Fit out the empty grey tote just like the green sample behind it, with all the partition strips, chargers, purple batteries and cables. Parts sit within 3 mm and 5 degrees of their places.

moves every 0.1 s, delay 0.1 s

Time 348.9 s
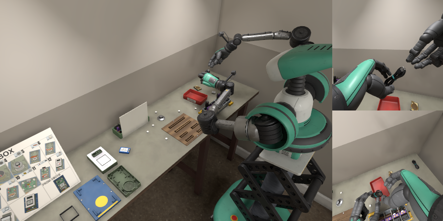C538 R575676592447573458484540590026t514527624i524568625m507567626r490540566l478539559e684619559 L563694579476553581582557487027t515475624i524432625m507433625r490458556l478458551e553688463

R492511494
R493511493
R493508494500499501500
R495507495
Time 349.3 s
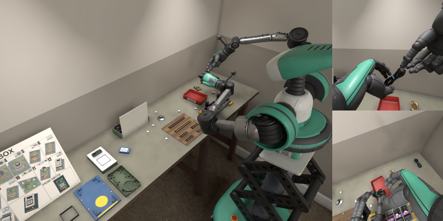C538 R572680590447573458484540590026t514527624i524568625m507567626r490540566l478539559e682620559 L563694579476553581582556487027t515475624i524432625m507433625r490458556l478458551e553688463

R496505496e498505503 Lt500483496m499511496r500499500
R498503498
hold
hold
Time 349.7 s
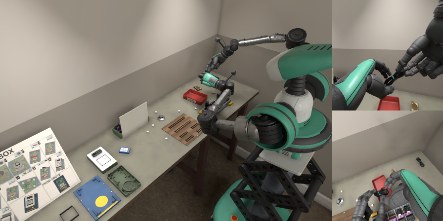C538 R570682588447573457483540590026t514527624i524568625m507567626r490540566l478539559e681622560 L563694579476553581582556487027t515475624i524433625m506433625r490457556l478458551e553688463

Rt501502500i500499500m500498500
Rt501505500i500495500m500494500
Rt500505500
Rt500505500i500495500m500494500
Rt500504500i500495500m500494500
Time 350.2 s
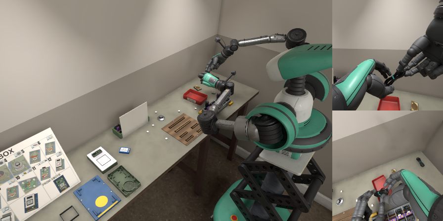C538 R570682588447573457483540590017t515531624i524563625m507562626r490540566l478539559e681622560 L563694579476553581582556487027t515475624i524433625m506434625r490457556l478458551e553688463

Rt500504500i500495500m500494500
Rt500502500i500495500m500498499
Rt500500499i500494500
Rt500504499i500499500m500496499
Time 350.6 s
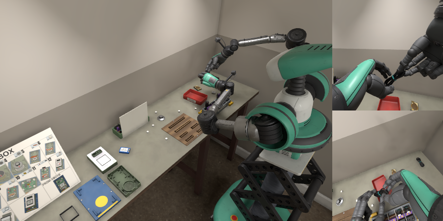C538 R570682588447573457483540590011t515532625i524559626m507559626r490540566l478539559e681622560 L563694579476553581582556487027t515475624i524433625m506433625r490457556l478458551e553688463

Rt501509498i499498499m499494499r500501499l501500499
Rt501514497i499497498m499493498r500500497l501500497
Rt501514496i499495498m499493497
Rr500500497
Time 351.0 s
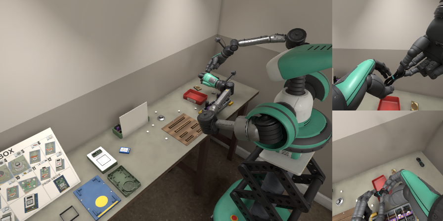C538 R570682588447573457483540590010t515533625i524558626m506558626r490540564l479539558e681622560 L563694579476553581582556487027t514475624i524433625m506433625r490457556l478458551e553688463

Rm500492496r500500497l501501497
hold
Rr500500497
Rr500501497l500500498
Lt501484496i499506499m500510496
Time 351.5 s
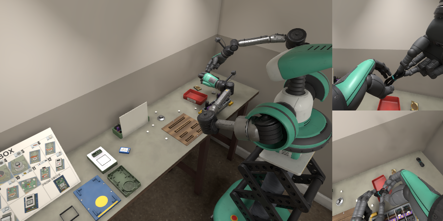C538 R570682588447573457483540590009t515534625i524558626m507557626r490540561l479540554e681622560 L563694579476553581582556487027t514475624i524433625m506433625r490457556l478458551e553688463

Lt500493499i500503500m500504499
Rr500501498l500501498 Lt500501500i500499500m500499500
Lt500501500
Lt500502500i500498500m500498500
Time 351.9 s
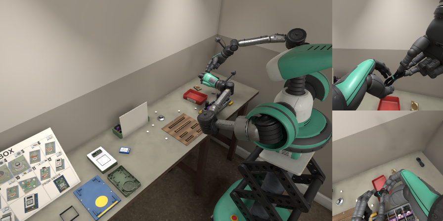C538 R570682588447573457483540590009t515534625i524558626m507557626r490541558l479540552e681622560 L563694579476553581582556487029t514477625i524432625m506432626r490457556l478458551e553688463

Rr500501499l500501499 Lt500502500i500498500m500498500
Lt500504500i500496500m500496500
Lt500505500i500494500m500493500r500501502l501502502
Rr499501499 Lr500502506l501502503
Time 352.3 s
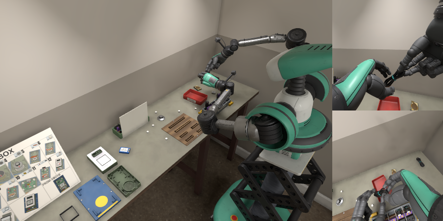C538 R570682588447573457483540590009t515534625i524558626m507557626r490542556l478542551e681622560 L563694579476553581582556487035t514479625i524429625m506429625r490457556l478458551e553688463

Lt501502500r500501504l501502506
Lr500501503l500501505
Lr500500502
L500500499
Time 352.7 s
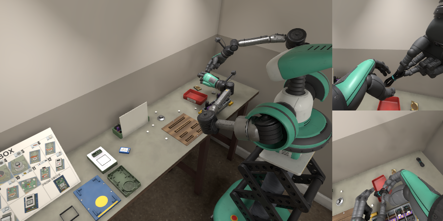C538 R570682588447573457483540590009t515534625i524558626m507557626r490543556l478542551e681622560 L563694579476553581582556487043t515482625i524425625m506424626r490459562l479461557e553688463

L502496492r500500502l500500502
L504489483r500500502
R500499499 L503486472498501500500
L499486461495504499500r500500502e477495472
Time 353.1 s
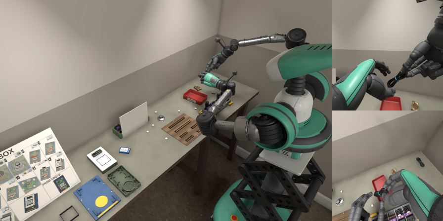C538 R570682588447573457483540590009t515534625i524558626m507557626r490543556l478542551e681622560 L564691574476553581582556487043t515482625i524425625m506424626r490459564l478461559e551688461

R503502492503497497500 L489492453491508498500e468491457
R507506482508492494500e504499499 L479499449486512497500e465487443
R510509473514485490500e504497498 L473506448482515497500r500501501e467481433
R512510469519480487500e503495497 L471507448479518498500e473473429
